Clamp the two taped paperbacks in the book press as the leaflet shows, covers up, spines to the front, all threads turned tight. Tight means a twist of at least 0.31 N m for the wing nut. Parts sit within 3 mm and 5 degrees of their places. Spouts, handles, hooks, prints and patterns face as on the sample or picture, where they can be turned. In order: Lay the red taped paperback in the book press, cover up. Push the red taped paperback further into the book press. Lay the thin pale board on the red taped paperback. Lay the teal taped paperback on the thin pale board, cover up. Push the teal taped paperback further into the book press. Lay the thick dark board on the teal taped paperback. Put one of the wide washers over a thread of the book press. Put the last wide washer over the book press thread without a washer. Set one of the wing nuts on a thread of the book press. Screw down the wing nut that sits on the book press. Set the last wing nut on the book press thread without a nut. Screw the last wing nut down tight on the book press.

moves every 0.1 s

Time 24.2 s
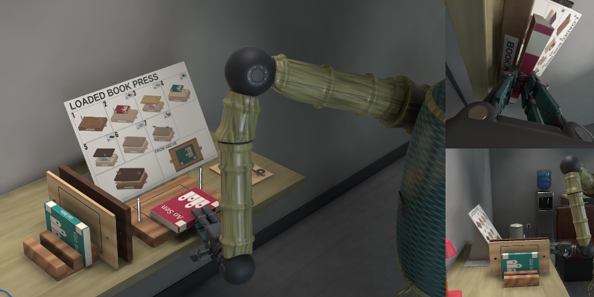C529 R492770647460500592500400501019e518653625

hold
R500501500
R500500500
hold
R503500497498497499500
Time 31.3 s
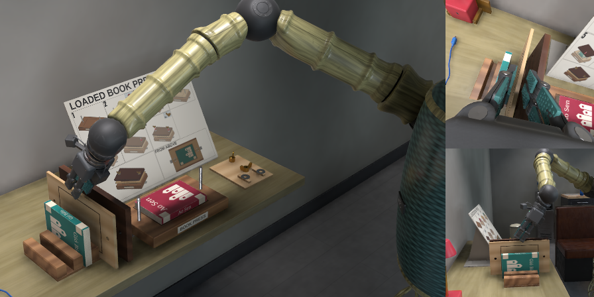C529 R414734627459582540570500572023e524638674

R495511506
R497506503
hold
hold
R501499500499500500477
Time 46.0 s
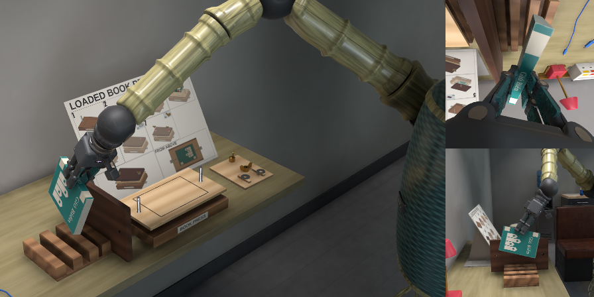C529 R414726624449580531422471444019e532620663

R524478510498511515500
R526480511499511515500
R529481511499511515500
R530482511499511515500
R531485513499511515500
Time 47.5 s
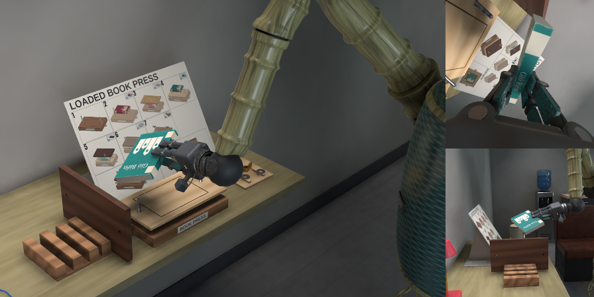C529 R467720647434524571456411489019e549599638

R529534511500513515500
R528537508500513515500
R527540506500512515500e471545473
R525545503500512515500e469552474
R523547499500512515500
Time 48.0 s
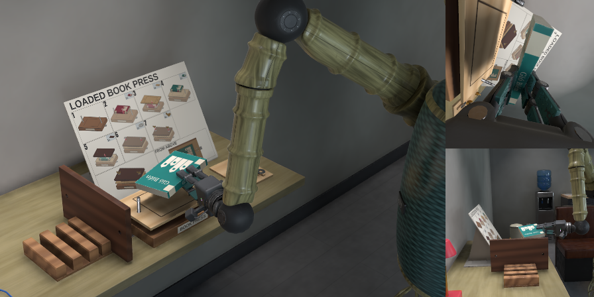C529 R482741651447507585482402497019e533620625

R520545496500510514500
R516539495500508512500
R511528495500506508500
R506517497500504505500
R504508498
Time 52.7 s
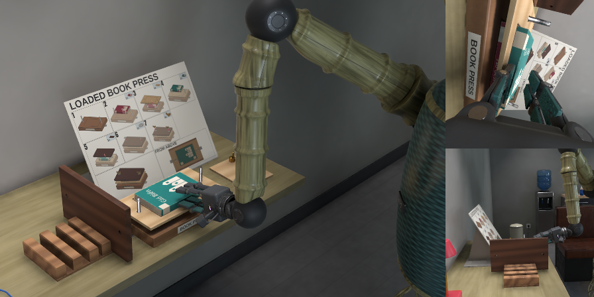C529 R482758655431526568481403518030e529624636

R505491494496502502500
R504490494493505503500
R501492494489508504500
R496492495486510505500
R493491494486510505500
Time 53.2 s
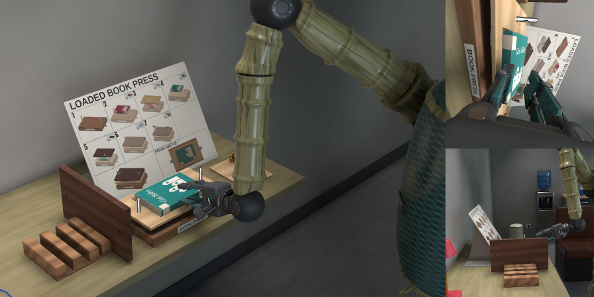C529 R482753652437533570491407536030e532619643

R490489493486509505500
R488489492486509505500
R484488492486509505500
R482487492486509505500
R481486492486509505500
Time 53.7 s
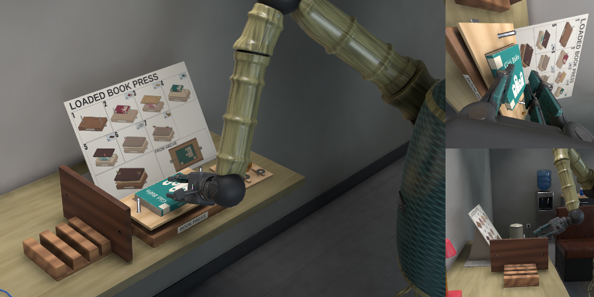C529 R474747648446546570509420559030e535614657

R480486491487509505500
R479486491487509505500
R477486490486509505500
R477486491486509506500
R477486491486510506500
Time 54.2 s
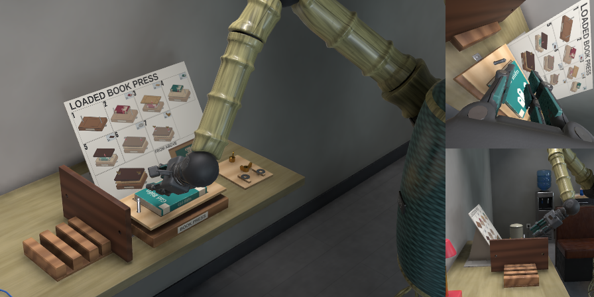C529 R462739643453559566529439574030e537613667

R476486490486509505500
R475486490486509505500
R474487490486509506500
R474488491487509506500
R474488490487509505500
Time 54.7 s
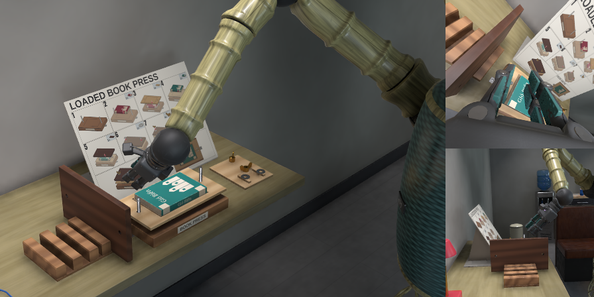C529 R450732639457569558547462580030e536616675

R473489490486509505500
R472491490486509506500
R472493490486509506500
R473495489487508505500
R475496491488507505500
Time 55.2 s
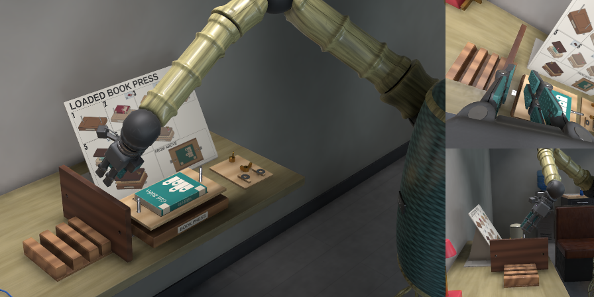C529 R433727633459579545565490576030e533622679

R482497493491506504500
R489498496495504502500
R494499497497501501500
R498500499499500501500
R500500500
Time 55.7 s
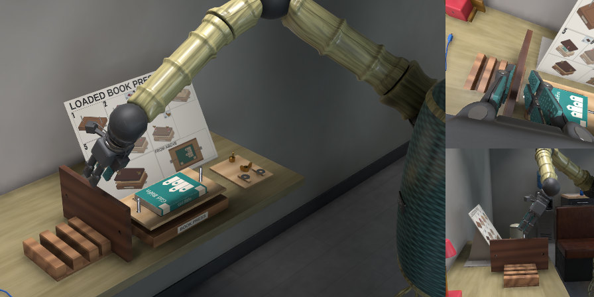C529 R426726631459582540570500572030e531625679

hold
hold
hold
R495506504
R491514508
R489519510
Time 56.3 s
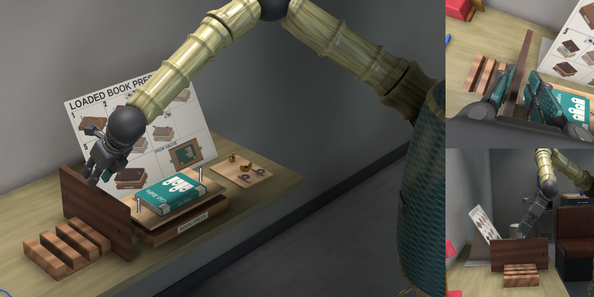C529 R425729632459582540570500572030e530627679

R489519509
R492516507
R494511505
R497505503
hold
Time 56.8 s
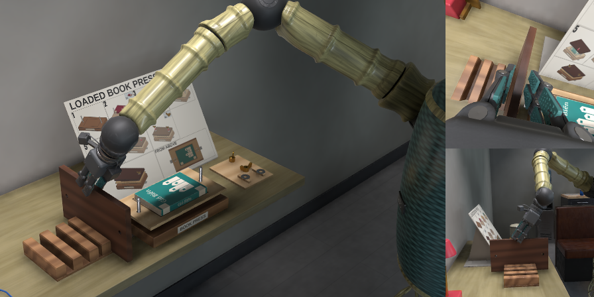C529 R420737636459582540570500572030e527633680

R501499500
R501500500500500500470
hold
hold
hold
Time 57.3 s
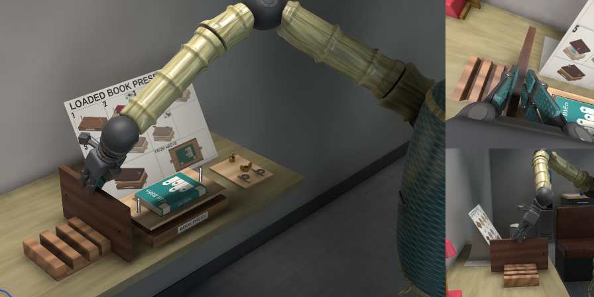C529 R420737636459582540570500572017e527633680

hold
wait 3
R500499499
hold
hold
hold
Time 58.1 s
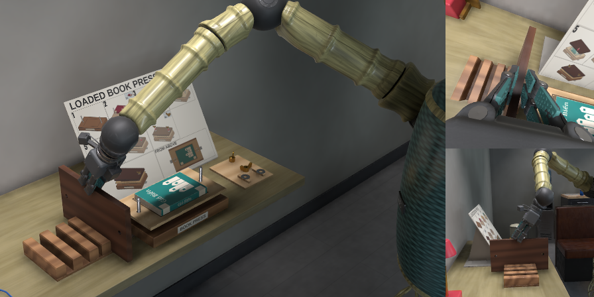C529 R420737636459582540570500572017e527633680

R500489499
R500477499
R501466499502499500500
R503460499506496500500
R504462498511493500500
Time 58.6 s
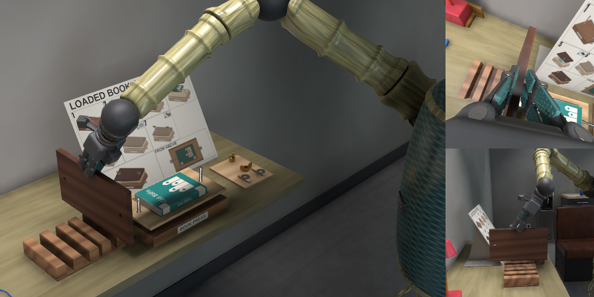C529 R421724636458580542568497574017e531626680

R506469498514490499500
R510474499515490499500
R513476499515490499500
R516479499515490499500
R518483499515490499500e514478487
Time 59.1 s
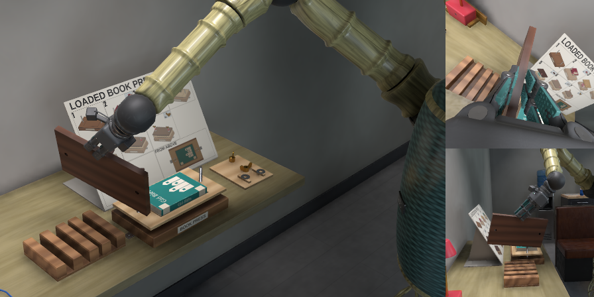C529 R427710636449566555550471581017e537615673

R520487500515490499500e515478487
R522491501515490500500
R524496503515490500500
R524500504516490500500
R524504505516490500500
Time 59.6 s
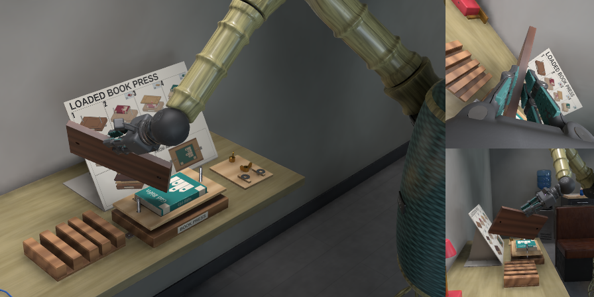C529 R440708637437549560533447578017e544604667

R524508506515490500500
R524511507515490500500
R524513507516490500500
R524515508516490500500
R523517508516491501500
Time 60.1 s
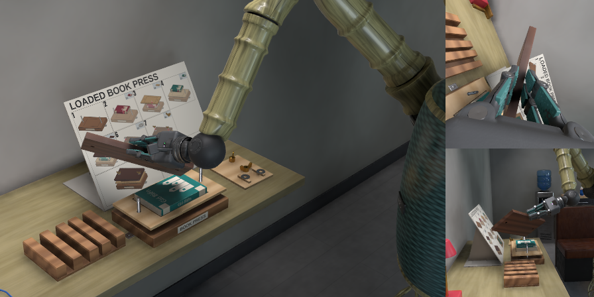C529 R453715641424531557518426565017e547600660

R523518508516491501500
R523520508516490501500
R523520508516490501500
R522521508516491501500
R521521507516491501500
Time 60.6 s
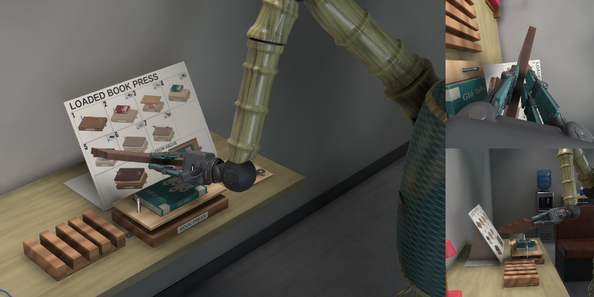C529 R465727645413514547509410543017e543604649

R521522507516490501500
R521522506516490501500
R521522506516491501500e484525471
R521523506516491501500e483529470
R521523506516490501500e483533471
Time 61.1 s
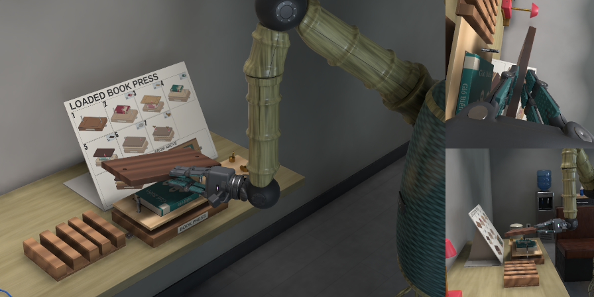C529 R476739648405502532504402519017e534617635

R520523506515491502500e482535474
R519521506514492502500e484536475
R515516504511495501500e489528481
R509509502507497501500e493518489
R505504501504498501500e496510494
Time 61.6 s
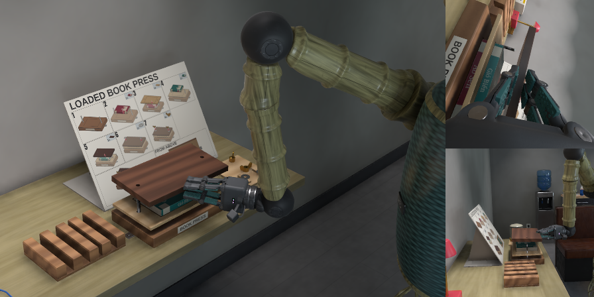C529 R484749651402496518503400498017e526633625

R502501501e498505496
hold
R501499500
hold
hold
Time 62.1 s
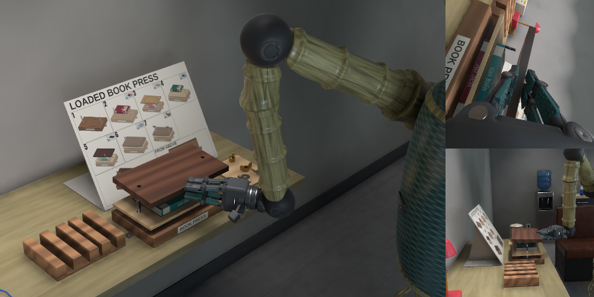C529 R485750651402496517503400497017e526634624

R500499500502500501500
hold
R500499500501500501500
R500500500500500500500
R499502500499500499500
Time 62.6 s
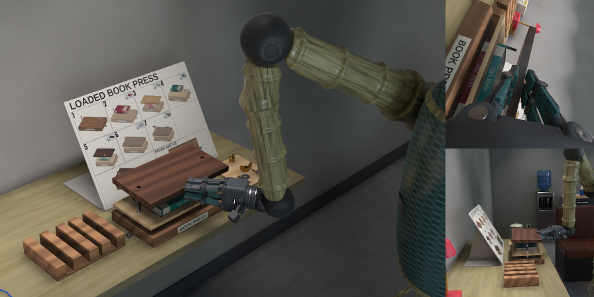C529 R485750651401497517502400497017e526633624

R499503499499500499500
R499503499499500499500
R500503500
R500502500501500500500
R500503500
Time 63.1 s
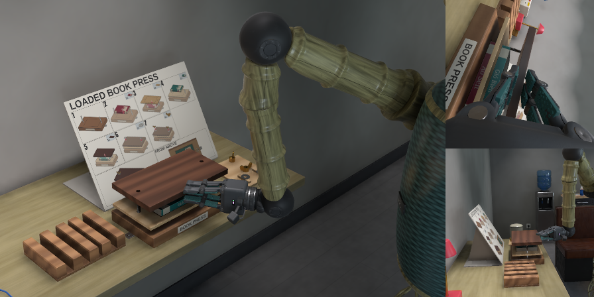C529 R484753651401501517499400500017e526633626

R500503499501499501500
R501504499
R500503500
R500500500
hold
hold
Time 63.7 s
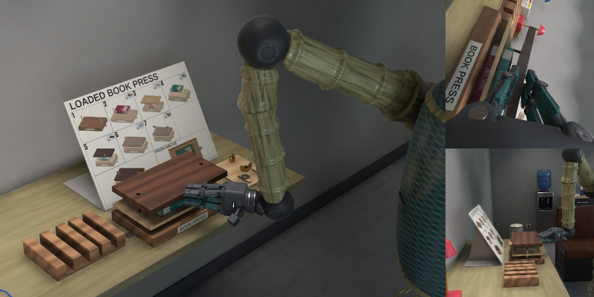C529 R484754651401501516499400500017e525635626

R500505500501500502500
R500511500
R500512500
R501508500500500500510e497509497
R501503500500500500508
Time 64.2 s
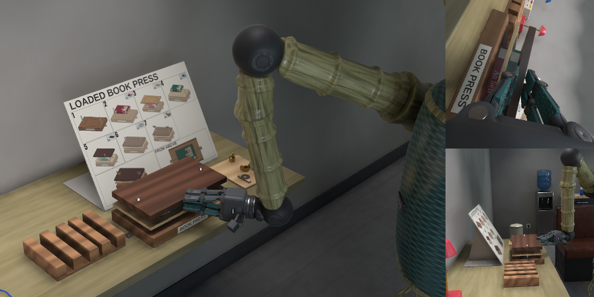C529 R484759651401500516500400500017e522641626

hold
R500500500501500500500
R500500500
hold
hold
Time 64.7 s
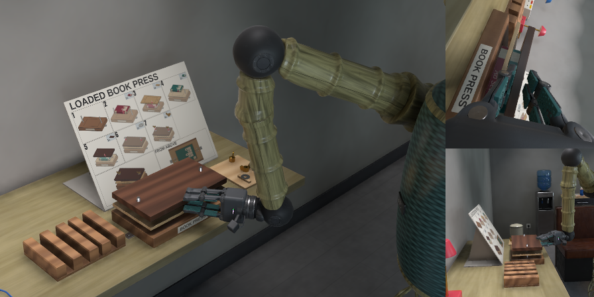C529 R484759651401500516500400500025e522641626

hold
hold
R508500493
R515499486500500499500
R516498486502501496500
R513497490505503492500e508481502
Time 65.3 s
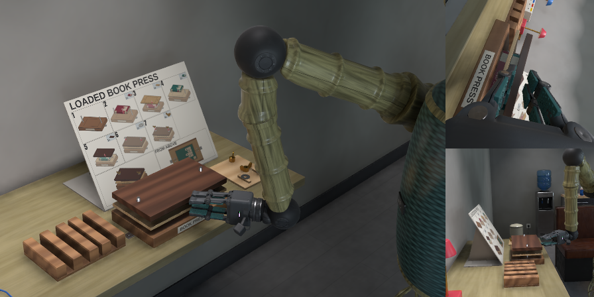C529 R489759647401503517497400499025e523640623

R509494495508503488500e511468515
R505490501508503485500
R503488504508503484500e523454509
R503486505509502483500e524454524
R503485510508501483500e527453525
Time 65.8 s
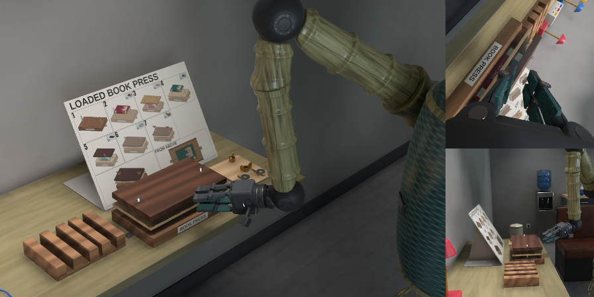C529 R492755646406524524473405486025e533619631

R503485513507500483515e532454513
R504485514508499483500e535457506
R504485515507499483500e536460505
R505488520506498482500e535464507
R506490524505497482500e533468509
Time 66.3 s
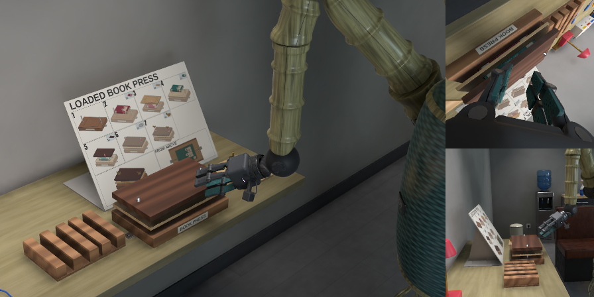C529 R494746655419552528442424472040e552596635

R508491525505496482500
R510493526505495482500
R512496529503494483500
R513499532502493483500
R515502534502493483500
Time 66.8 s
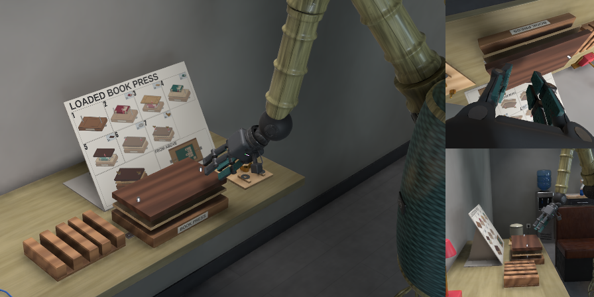C529 R501743671437574524424449460040e566584646

R516503534502493483500
R519506535501492483500
R520509537500491484500
R522512539499491484500
R524514539498491484500
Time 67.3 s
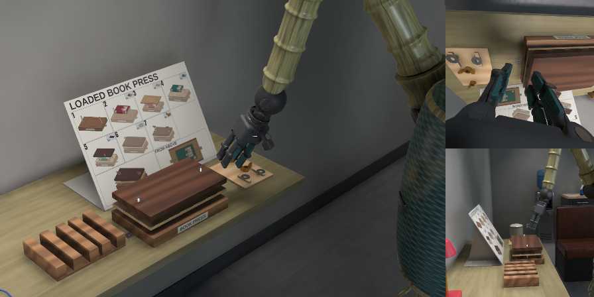C529 R512747691460590515420474446040e572582668

R525516538498491484500
R526518538498490484500
R527521538498490485500
R527522536497490485500
R525522532497491486500
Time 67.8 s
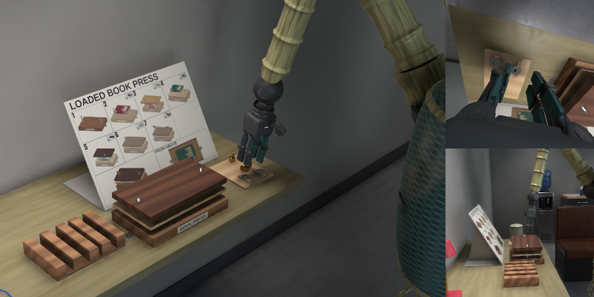C529 R525757710483598506426491433040e574588695

R521520526498493488500
R514515517498495492500
R508509509499497495500
R505504504500498497500
R502501501
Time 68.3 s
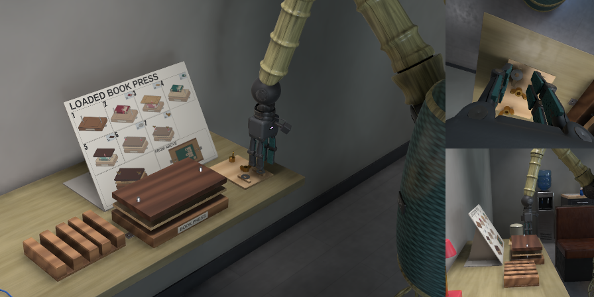C529 R534765721500600500433500426040e572595706

hold
R500500499
hold
hold
hold
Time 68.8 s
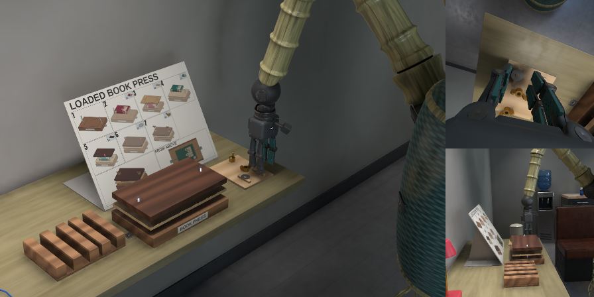C529 R534766721500600500433500425040e572595705

R500505502
R499511505
R500514505
R501514502
R501510500
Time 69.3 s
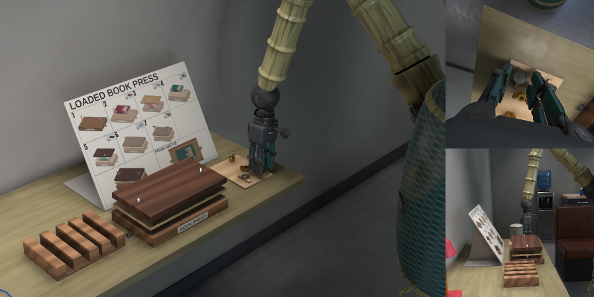C529 R534771723500600500433500425040e568599708

R500507499
R500505499
R500504500
hold
hold
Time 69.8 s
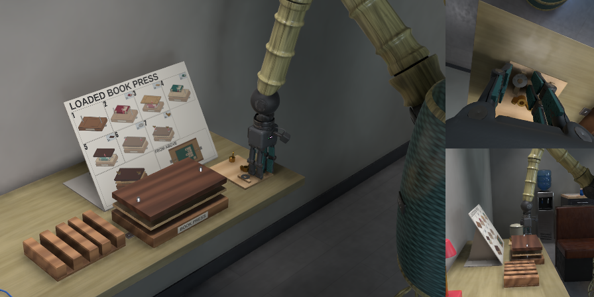C529 R534774723500600500433500425040e566601709

R500499499500500500460
hold
hold
hold
hold
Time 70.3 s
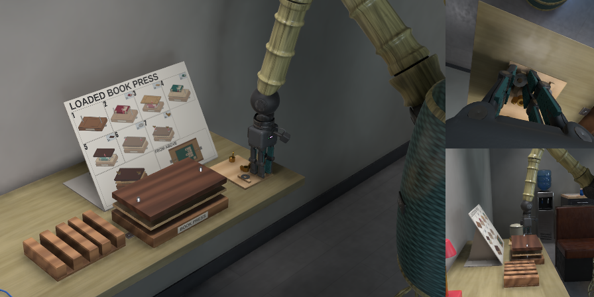C529 R534774723500600500433500425024e566601709

hold
R500491500
R500483500500497500500
R498479497500483500500
R494481494501468500500e519489505
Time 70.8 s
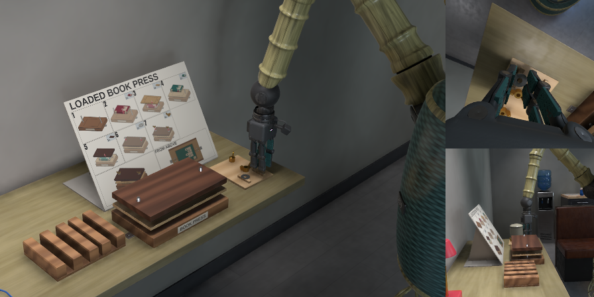C529 R534767722500600500448500415024e571597708

R485482490501457500500e518492508
R477482486501451500500
R469481481500449500500
R465481478499449501500
R462483476499450500500
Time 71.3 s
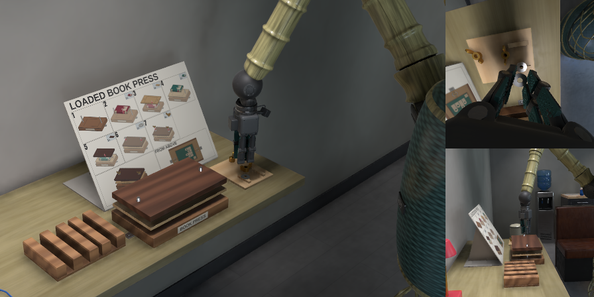C529 R518757713499600501539501408024e580596715

R459484475499450500500
R458485474499450500500
R459487474500453500500e493525525
R463489477500458500500e489524518
R468491480499464500500e488520512
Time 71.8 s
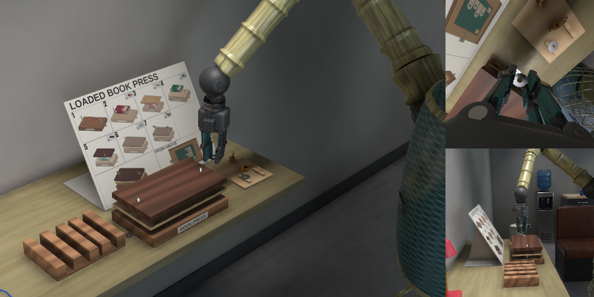C529 R496749700501600500596500472024e578607728

R477494485499475501500e491514508
R487496491500485501500e494509504
R494498495500493501500e498505502
R497499497500497500500e498502501
Re499501500
